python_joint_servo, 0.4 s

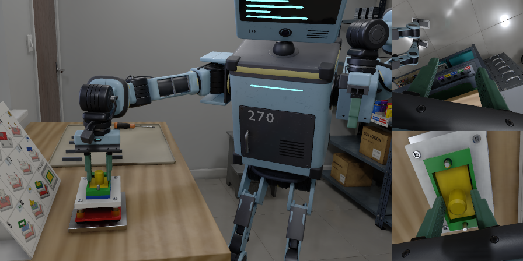R joints 103 36 -71 60 -103 98 -15, 629 -344 110, 0 0 -100, 58 -81 0, 39. L joints -5 133 49 119 -52 82 144, 381 246 295, 1 0 -100, 100 -1 1, 56. Torso joints 444. Base. Camera 1351 244 491, -88 -39 -26, -41 91 5
right.servo_j([1.797, 0.636, -1.241, 1.040, -1.798, 1.704, -0.254])
right.gripper.move(0.039)
left.servo_j([-0.093, 2.316, 0.850, 2.085, -0.908, 1.432, 2.507])
left.gripper.move(0.056)
torso.move(0.444)
base.move(0.000, 0.000, 0.000)

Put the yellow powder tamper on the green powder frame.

right.servo_j([1.822, 0.639, -1.236, 1.048, -1.791, 1.733, -0.249])
